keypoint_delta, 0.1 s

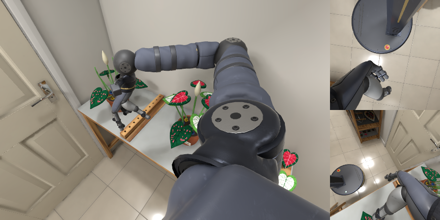R -116 472 358, 47 86 -19, -88 48 -2, 96, tips 15 -12 123, 24 106 124, 6 106 125, -10 40 66, -21 39 60. L -52 1042 -415, 22 59 -78, 9 -80 -59, 21, tips 15 -29 124, 21 -64 125, 4 -65 125, -12 -65 122, -28 -67 109. Base. Head -56 49. Camera 1636, 0 75 66, 100 0 0

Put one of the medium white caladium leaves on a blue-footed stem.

R501528495497504501496502503t500503501i500497501m500497500r500500500l500500500 L500500500500496498499503503t500500500i500500500m500500501l500500500 B500500500
